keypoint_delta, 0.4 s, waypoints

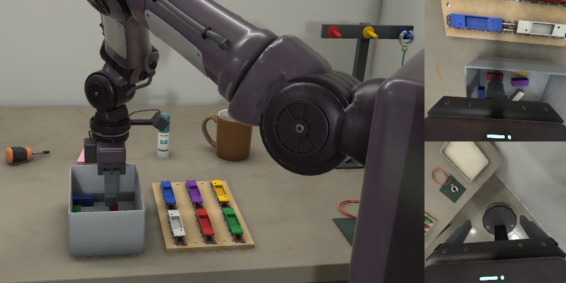R 475 324 867, 0 100 0, 87 0 -48, 110. L -151 556 1055, 0 100 0, 18 0 -98, 0. Camera 588, 2 38 92, 100 -6 0

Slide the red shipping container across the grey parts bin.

R500500500499500501499500501 L493503494500500498500501498
